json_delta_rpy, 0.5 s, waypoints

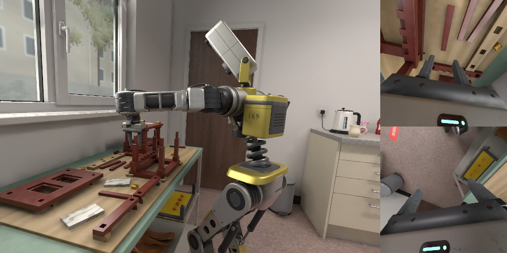R 299 -340 245, 0 0 -100, 20 98 0, 110. L 501 306 117, 7 -11 -99, 81 58 0, 44. Base. Camera -426 725 357, 74 -66 -13, -65 -75 5

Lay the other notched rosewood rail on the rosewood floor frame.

{"right": {"position": {"x": 0.3, "y": -0.5, "z": 0.0}, "rotation": {"roll": -0.2, "pitch": 0.0, "yaw": 0.0}}, "left": {"position": {"x": 115.8, "y": -34.4, "z": -40.0}, "rotation": {"roll": -7.2, "pitch": -5.6, "yaw": 0.4}}}
